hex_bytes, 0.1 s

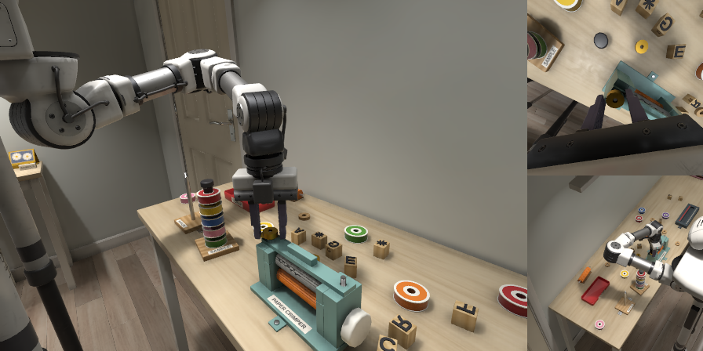R -9 271 475, 0 100 -1, 99 0 -15, 37. Base. Camera 389, -2 32 95, 100 8 0

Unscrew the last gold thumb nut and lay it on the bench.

8008008008047FDA86A9E800800800
